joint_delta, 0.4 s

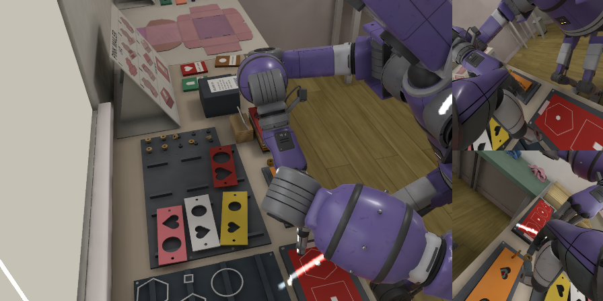R joints 117 28 -67 111 97 -74 -14, 432 49 72, 0 0 -100, -9 100 0, 4, tips 17 33 106, 18 60 108, 6 43 69, -10 41 61. L joints 134 58 -85 98 131 -90 -72, 457 193 97, -1 0 -100, 44 90 -1, 46, tips 15 -5 125, 14 -88 126, 6 -44 74, -10 -40 66. Torso joints 248. Base. Camera 666 669 717, -12 -77 -63, -98 21 -7

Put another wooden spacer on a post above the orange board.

R493467489496488506496499t501500500i501497498m500500501r500500500 L534639477596416659765501t500500500i500499500m500500500r500500500 T499 B500500500
